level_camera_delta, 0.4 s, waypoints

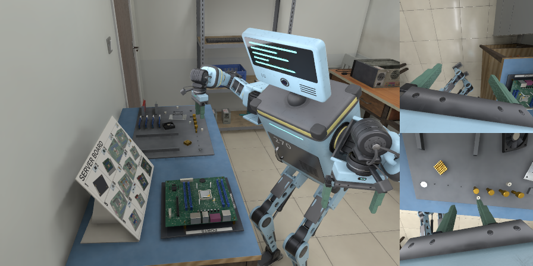R -5 619 1338, 0 100 -1, -41 1 91, 48. L 391 525 556, 1 100 0, -98 1 17, 110. Base. Camera 751, 0 48 88, 100 1 0

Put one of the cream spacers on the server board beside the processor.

R511563546501507500500 L500501500500500500500 B500500500
